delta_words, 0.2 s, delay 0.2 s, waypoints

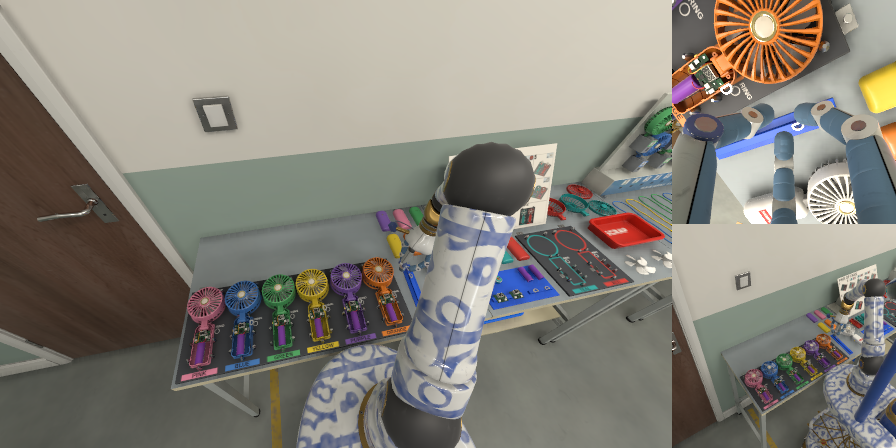R 217 656 449, -23 97 -11, 71 25 66, 20, tips 0 -18 147, 16 9 147, -15 9 147. Base. Camera 730, 0 73 69, 100 0 0

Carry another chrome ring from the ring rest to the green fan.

R right 21 down 2 near 1 tipnear 4 cw 16 tipleft 3 close 10t500505498i492495497m508495497 B500500500
